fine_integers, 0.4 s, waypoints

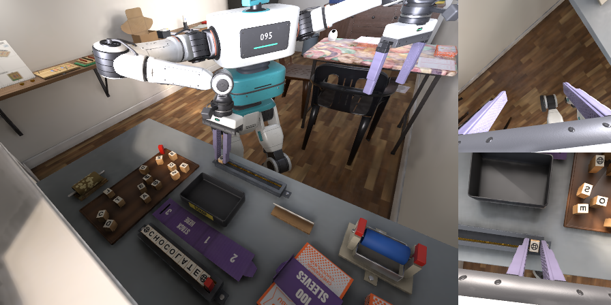R 355 -285 38, 9 -15 -98, -86 -51 0, 26. L 481 229 228, 0 0 -100, 0 -100 0, 128. Camera 873 -435 526, -71 25 -66, 39 92 -8
35484,-28542,3788,26500,-15034,2338,2564,48146,22940,22779,31411,14,-12,12800

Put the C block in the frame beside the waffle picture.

35547,-28978,5214,26798,-14584,2234,2564,48153,22921,22782,31411,16,-9,12800
